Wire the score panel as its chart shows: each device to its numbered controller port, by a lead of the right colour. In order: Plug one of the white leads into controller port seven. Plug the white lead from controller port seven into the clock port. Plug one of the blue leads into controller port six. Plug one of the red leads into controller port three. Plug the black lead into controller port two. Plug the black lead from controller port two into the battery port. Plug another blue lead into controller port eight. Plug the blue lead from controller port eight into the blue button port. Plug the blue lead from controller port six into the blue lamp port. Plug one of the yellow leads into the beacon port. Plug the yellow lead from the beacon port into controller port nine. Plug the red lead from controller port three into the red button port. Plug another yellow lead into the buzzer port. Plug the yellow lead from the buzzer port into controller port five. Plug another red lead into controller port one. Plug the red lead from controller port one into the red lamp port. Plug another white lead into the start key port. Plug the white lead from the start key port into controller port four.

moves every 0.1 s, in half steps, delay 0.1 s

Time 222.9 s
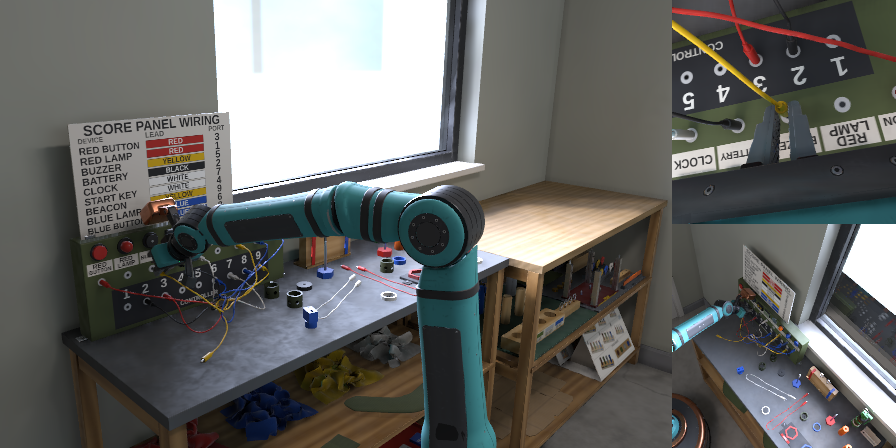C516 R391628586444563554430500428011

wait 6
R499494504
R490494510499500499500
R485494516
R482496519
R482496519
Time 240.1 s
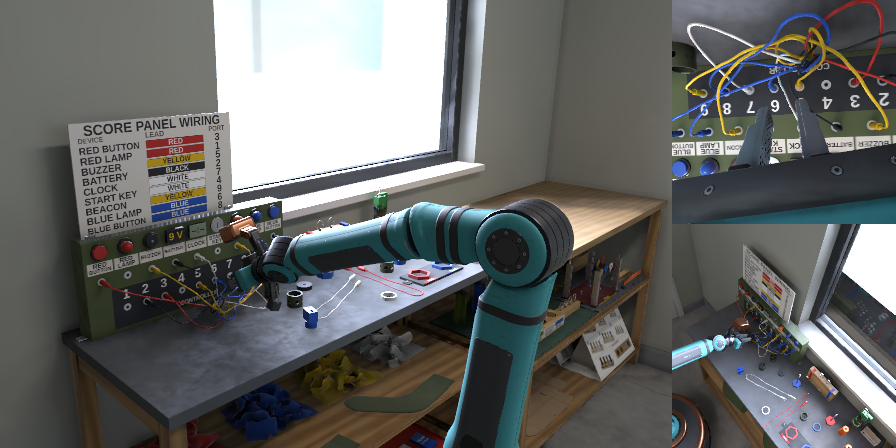C516 R439636591443550565430513430025

R584476506480502500500
R589478517480502500500
R589480526482502502500
R588484535484502502500
R586488544487502499500
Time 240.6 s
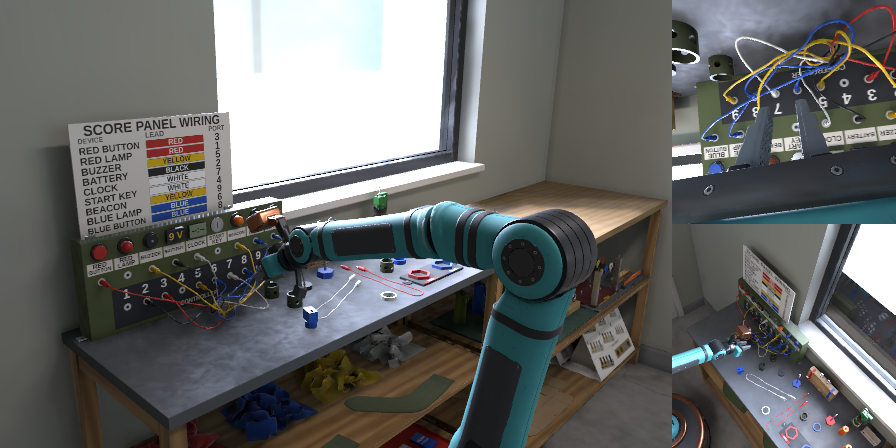C516 R453633594444557560429505429025

R586490552490502499500
R583492558491502497500
R583494564493502499500
R583494569
R583498575496502499500
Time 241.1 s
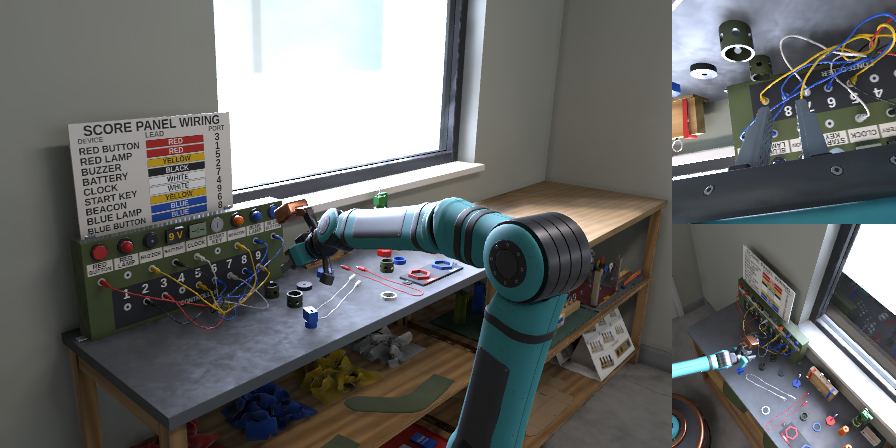C516 R469631604445561557429501430025

R583500581496502499500
R585500588
R588500593499502499500
R591504602499504499500
R592506609
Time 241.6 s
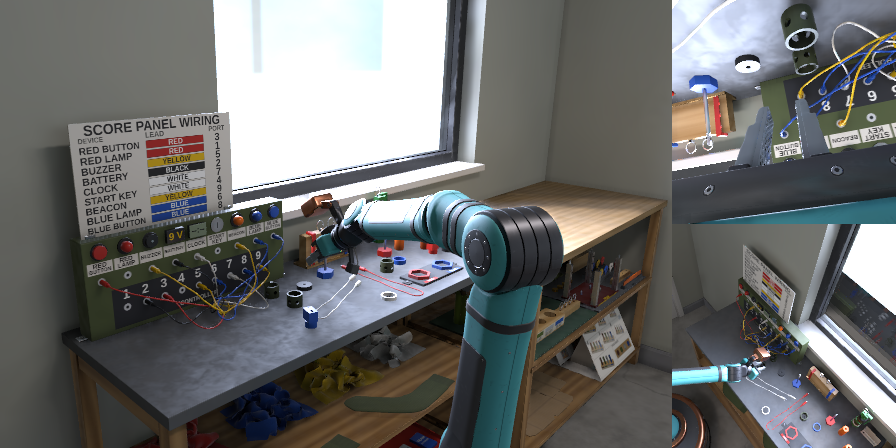C516 R484632619446563555428499430025

R591510616
R591514622501504499500
R585518627501506499500
R581522632503506500500
R570528635503506503500
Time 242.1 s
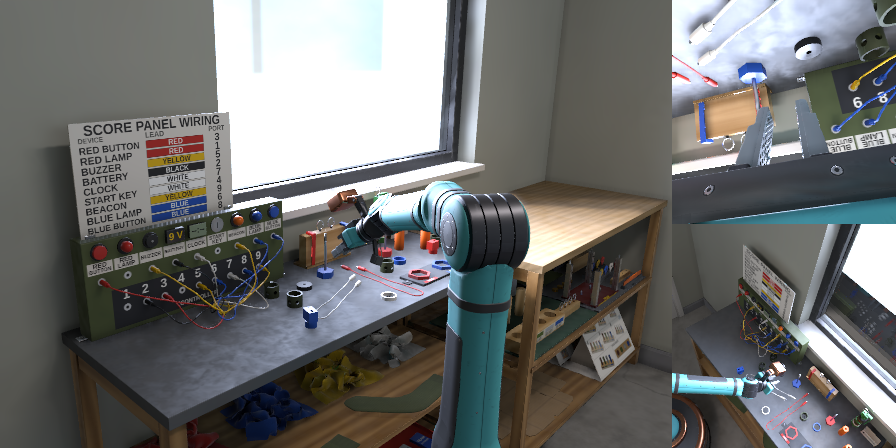C516 R501634642447563556427499432025

R560536639503506503500
R547544641506506503500
R533552638506506503500
R517558626507506504500
R503558609
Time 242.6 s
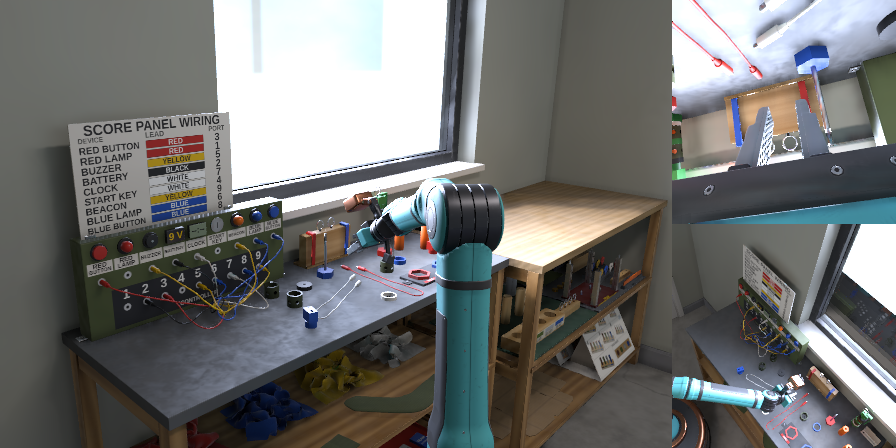C516 R511642668448561559424499434025

R493550579506504503500
R488536553
R491520527
R495508511
hold
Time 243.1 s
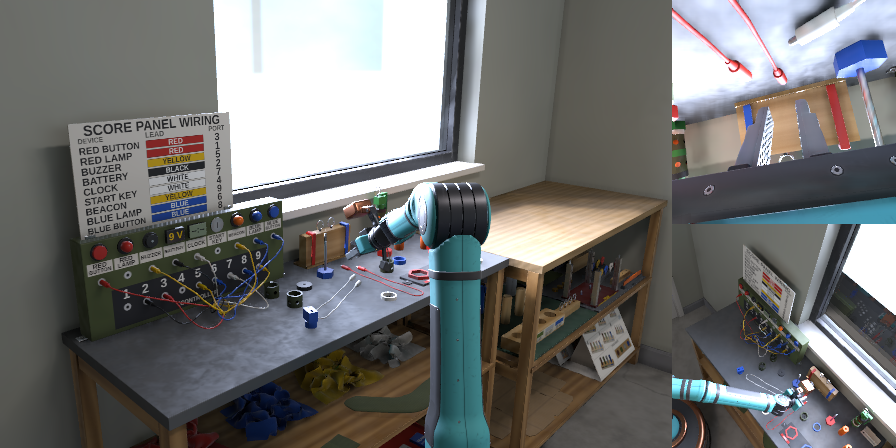C516 R510650681448559562423500436025

hold
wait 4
R499496496
hold
hold
R489506509
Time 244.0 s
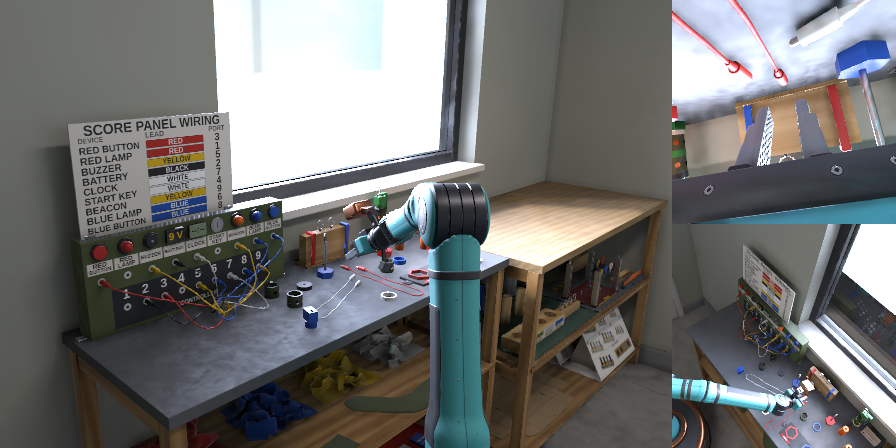C516 R510651681448559562423500436025

R478518520
R474538527
R475552526
R485550516
R490540507
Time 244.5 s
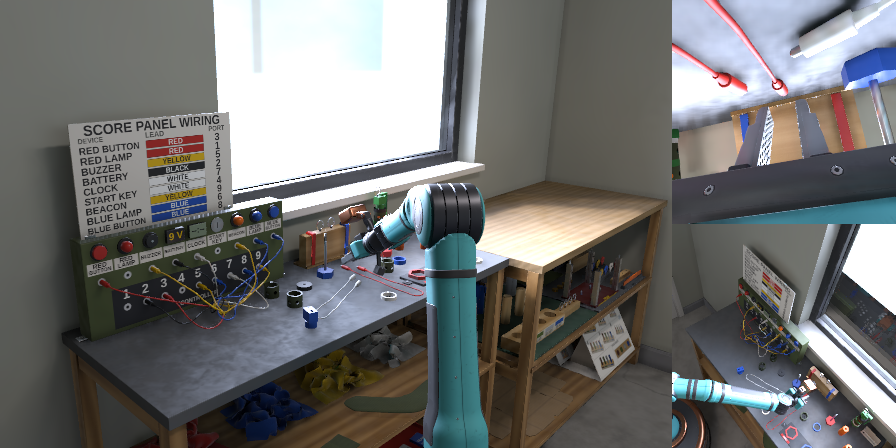C516 R506656685448559562423500436025

R494524500
hold
hold
R500498497500500500475
hold
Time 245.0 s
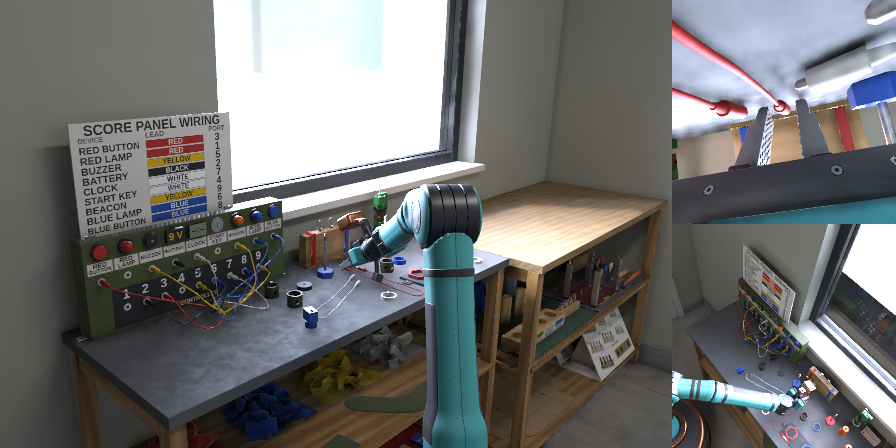C516 R505661686448559562423500436019

hold
hold
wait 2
R503472494501500501500
R507442493
R513400487503498503500
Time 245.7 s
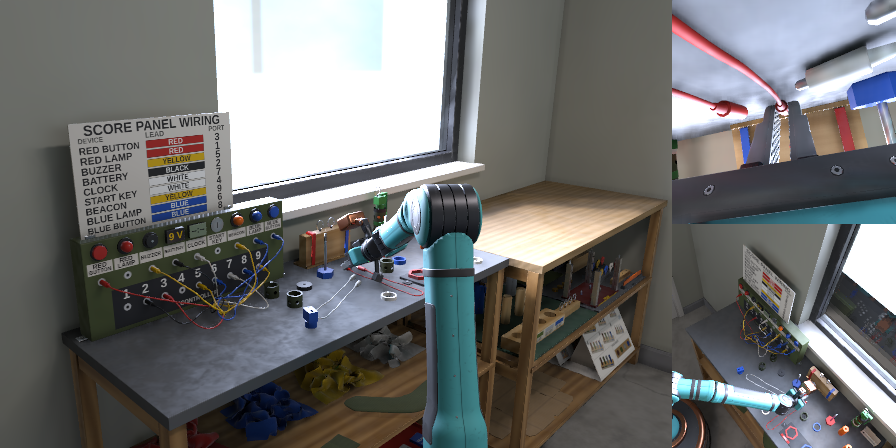C516 R505661686448559562423500436011

R517368483
R521348478504496504500
R522336477504496504500
R524332476506496506500
R522330477509496506500
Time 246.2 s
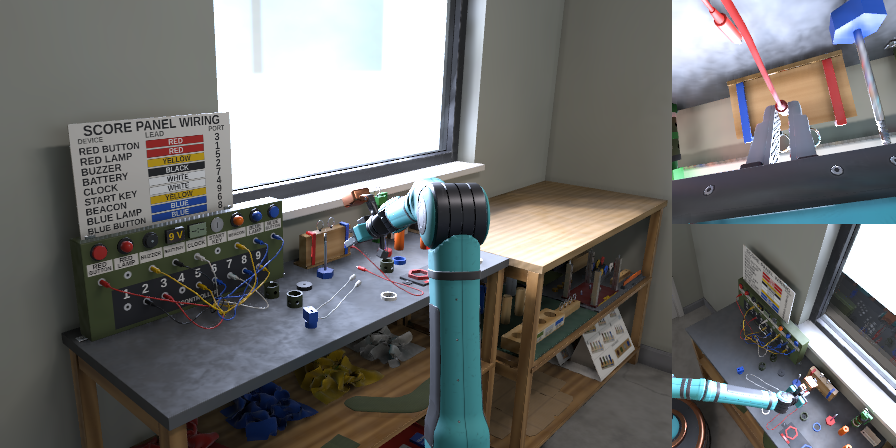C516 R509635683446557562424499435011

R521330478509496506500
R521330478510498507500
R521328478509498508500
R518328479509498508500
R517328480509498508500
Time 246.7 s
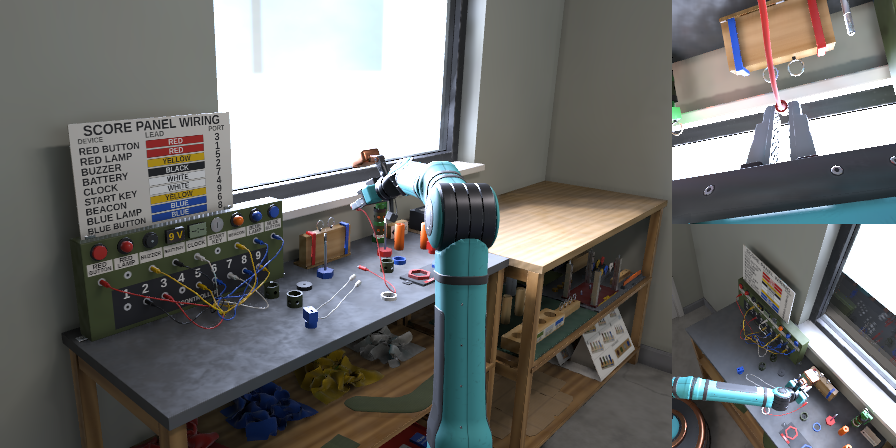C516 R512608680443552564425500433011

R515328479510498507500
R515328479510498507500
R512328479510498510500
R508328480510498510500
R505328480510498510500
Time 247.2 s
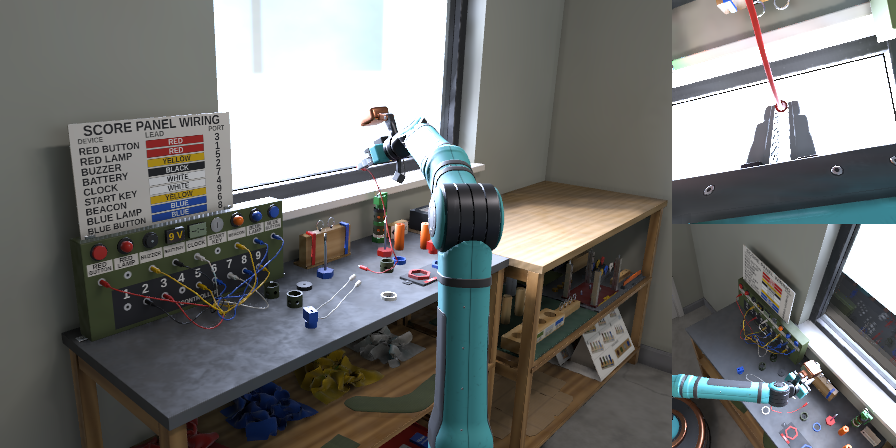C516 R515576676440545566426500432011

R500328480509498508500
R498328479509498508500
R491328478509498508500
R485328475511498508500
R477330466511498508500
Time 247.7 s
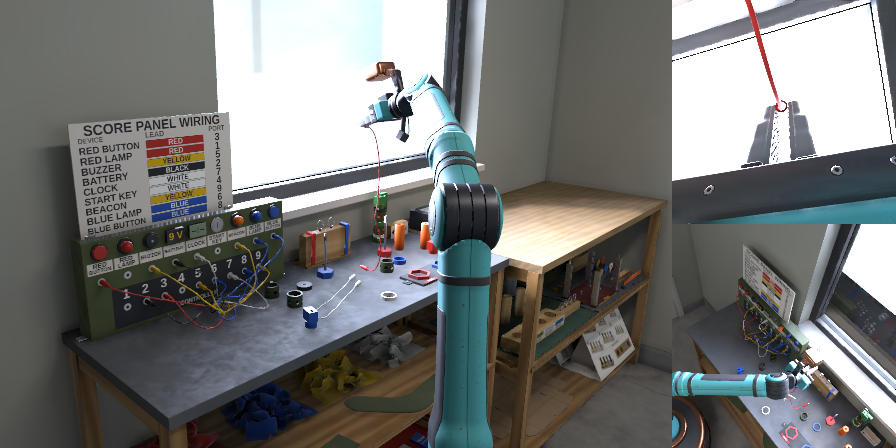C516 R516545673437539567427499432011

R467338457510498507500
R454352438507498507500
R441366417506496506500
R426390395504496504500
R418414381503496503500
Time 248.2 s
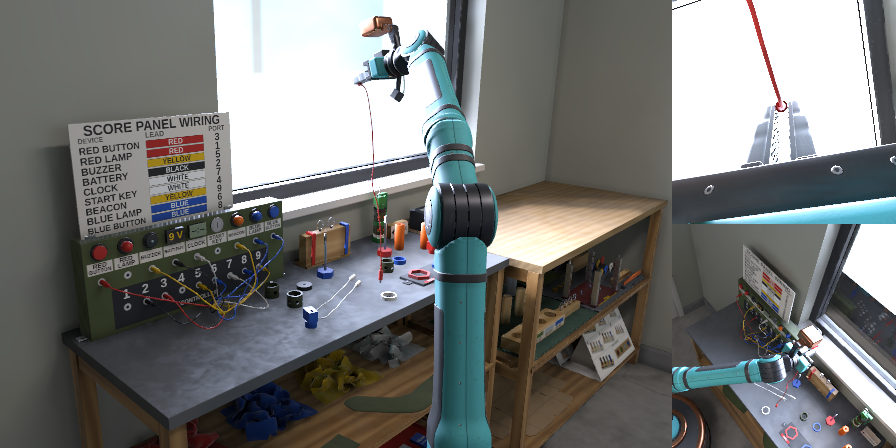C516 R508514664434532568428500430011

R409438370501496501500
R406456367500496500500
R405468366
R403480367497498497500
R405486371497498497500
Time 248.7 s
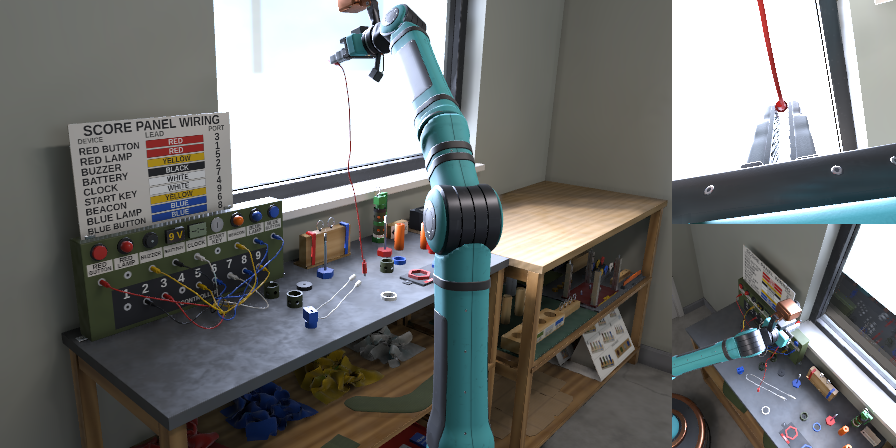C516 R493504643433531567430500429011

R409492376497498497500
R415498384497498497500
R418504390496498496500
R423508395
R426514398496498496500
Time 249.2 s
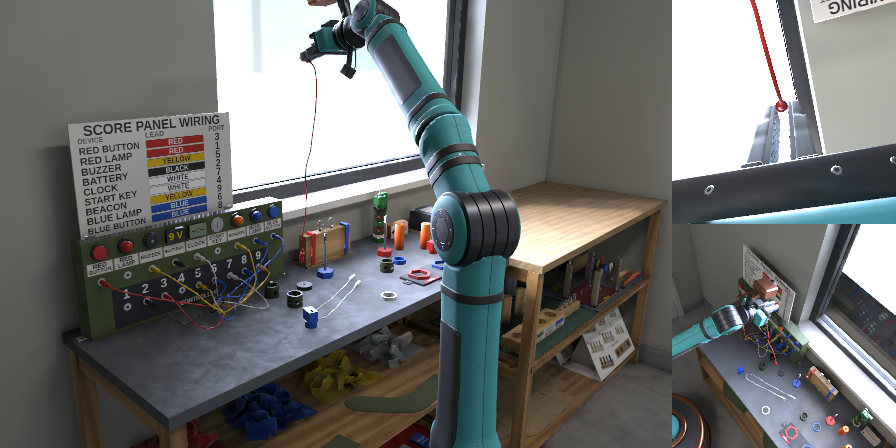C516 R476503621433534566430500429011

R429520401496500496500
R432526403496500496500
R434532408496500496500
R435538409496498496500
R439544410496498496500
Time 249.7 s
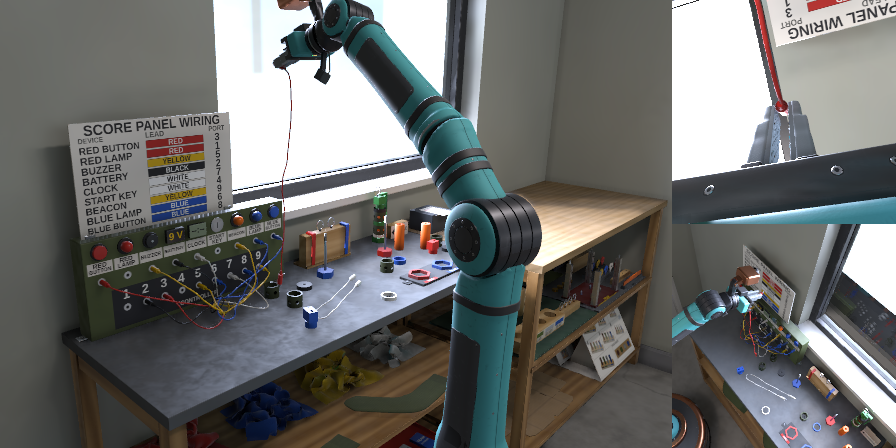C516 R462507604434537565430500429011

R441550412496498496500
R446550417496500496500
R454548427
R465540444497500497500
R475528459
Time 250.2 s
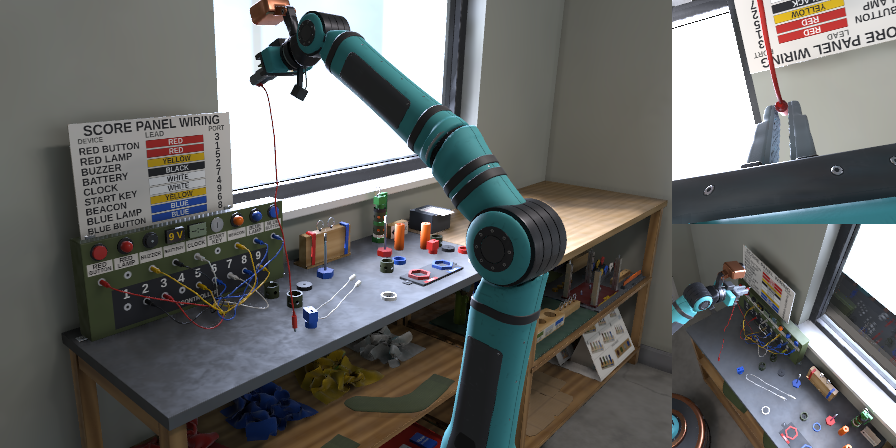C516 R450517587435541564430500429011

R487516476
hold
hold
hold
hold
